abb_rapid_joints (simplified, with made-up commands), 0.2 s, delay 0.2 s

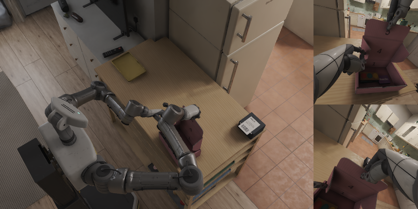R joints 84 64 -77 125 47 -80 92, 667 -174 1093, 18 -2 -98, 98 -10 18, 0, tips 17 43 134, 18 56 135, 5 56 134, -11 44 66. L joints 46 32 -62 126 15 -70 113, 559 -78 971, 5 -71 -70, -100 -7 0, 0, tips 27 -85 102, 31 -120 131, 5 -43 71, -11 -40 63. Torso joints 713. Base. Camera 21 -773 2549, 31 45 -84, 80 -60 -2
T_ROB_R: MoveAbsJ [83.7,63.7,-77.5,125.0,46.5,-80.4,91.7], v10, fine, tool0;
T_ROB_R: g_MoveTo 0.0;
T_ROB_R: Set_thumb [17.3,42.6,133.6];
T_ROB_R: Set_index [18.5,55.7,135.1];
T_ROB_R: Set_middle [5.5,56.2,133.8];
T_ROB_R: Set_ring [-10.6,43.5,65.7];
T_ROB_L: MoveAbsJ [45.9,32.4,-61.9,126.5,14.9,-69.8,112.6], v10, fine, tool0;
T_ROB_L: g_MoveTo 0.0;
T_ROB_L: Set_thumb [27.2,-85.3,101.9];
T_ROB_L: Set_index [30.7,-119.5,130.7];
T_ROB_L: Set_middle [5.3,-43.1,70.7];
T_ROB_L: Set_ring [-11.2,-40.4,62.9];
Set_torso [712.8];
Set_base [0.0,0.0,0.0];

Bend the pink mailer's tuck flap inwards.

T_ROB_R: MoveAbsJ [83.6,63.6,-77.5,125.0,46.4,-80.4,91.9], v10, fine, tool0;
T_ROB_R: Set_thumb [18.3,70.1,120.6];
T_ROB_R: Set_index [20.9,39.1,127.6];
T_ROB_R: Set_middle [5.4,44.9,127.6];
T_ROB_R: Set_ring [-10.6,44.6,61.7];
T_ROB_L: MoveAbsJ [49.0,28.4,-62.8,120.7,15.4,-68.6,112.9], v150, fine, tool0;
T_ROB_L: Set_thumb [27.2,-84.8,102.3];
T_ROB_L: Set_index [31.0,-118.1,131.3];
T_ROB_L: Set_middle [5.6,-43.2,69.9];
T_ROB_L: Set_ring [-10.8,-40.4,63.5];
